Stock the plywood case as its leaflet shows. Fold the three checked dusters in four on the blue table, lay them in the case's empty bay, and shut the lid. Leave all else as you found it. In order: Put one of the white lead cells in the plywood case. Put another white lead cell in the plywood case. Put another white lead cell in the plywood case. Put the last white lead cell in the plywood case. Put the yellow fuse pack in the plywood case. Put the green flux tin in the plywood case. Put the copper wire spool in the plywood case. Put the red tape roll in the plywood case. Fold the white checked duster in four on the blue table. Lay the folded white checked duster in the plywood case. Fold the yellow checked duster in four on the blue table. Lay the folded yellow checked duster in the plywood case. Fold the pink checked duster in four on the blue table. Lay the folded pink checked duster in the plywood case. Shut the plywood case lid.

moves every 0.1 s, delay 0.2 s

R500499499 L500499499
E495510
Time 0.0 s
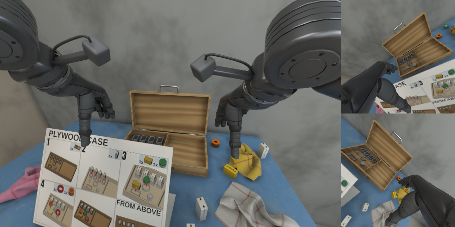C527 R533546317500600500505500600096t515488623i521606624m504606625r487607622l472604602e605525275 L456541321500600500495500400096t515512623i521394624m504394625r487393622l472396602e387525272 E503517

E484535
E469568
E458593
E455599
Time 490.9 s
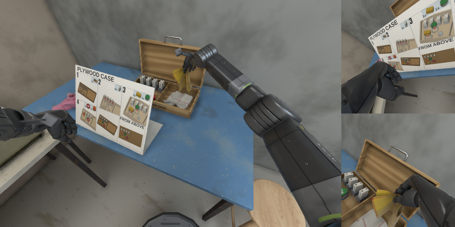C546 R520588419476591532506468595000t515540626i521554627m503555627r487547622l472549609e567564311 L415594317500600500508500400017t515469624i521437625m504438625r487437622l472435609e363550234 E500542

hold
R498507503501500500500
R496515507502500499500
R494521508502500499500
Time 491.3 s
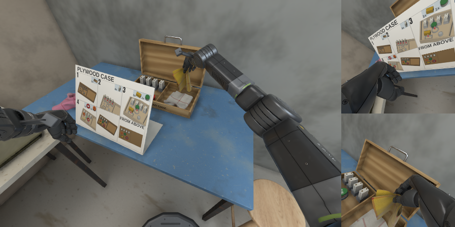C546 R520588419476591532506468595000t515540626i521554627m503555627r487547622l472549609e567564311 L415594317500600500508500400017t515469624i521437625m504438625r487437622l472435609e363550234 E500542

R494519507502500499500
R495518503503501499500
R497517500503501499500
R497516496503500499500
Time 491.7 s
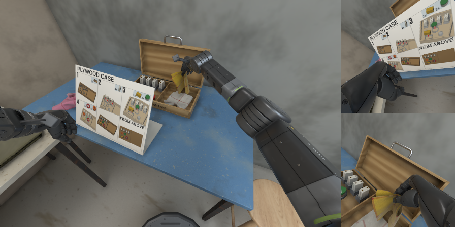C546 R517595422477591534505466594000t515540626i521554627m503555627r487547622l472549609e561566311 L415594317500600500508500400017t515469624i521437625m504438625r487437622l472435609e363550234 E500542

R497515494
R497514492502500500500
R498513491
R497512490501500500500
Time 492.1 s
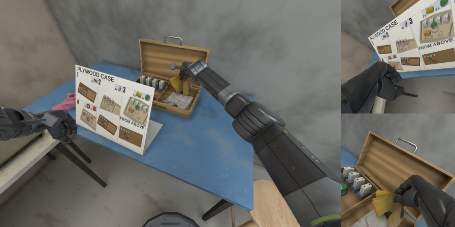C546 R516602422478590537505463593000t515540626i521554627m503555627r487547622l472549609e560570310 L415594317500600500508500400017t515469624i521437625m504438625r487437622l472435609e363550234 E500542

R497512489501500499500
R496513488e508510496
R497512489
R498507492
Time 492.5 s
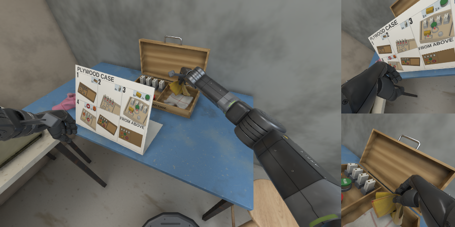C546 R514608419478590539505461592000t515540626i521554627m503555627r487547622l472549609e563575309 L415594317500600500508500400017t515469624i521437625m504438625r487437622l472435609e363550234 E500542

hold
hold
hold
hold
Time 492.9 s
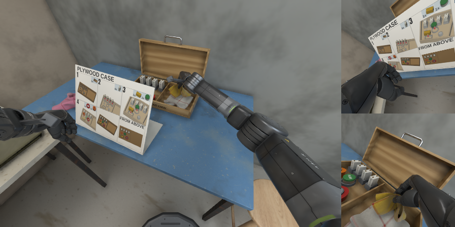C546 R513611416479590539505461592000t515540626i521554627m503555627r487547622l472549609e565578308 L415593317500600500508500400017t515469624i521437625m504438625r487437622l472435609e363550234 E500542

hold
hold
R502498499
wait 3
R499504495501500500500
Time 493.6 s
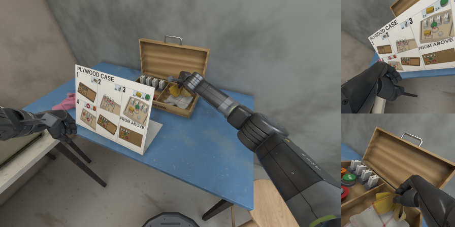C546 R513611416479590539505461592000t515540626i521554627m503555627r487547622l472549609e566578308 L415593317500600500508500400017t515469624i521437625m504438625r487437622l472435609e363550234 E500542

R497509491502500500500
R497513488
R497512488502500499500
R497511488
R496512488
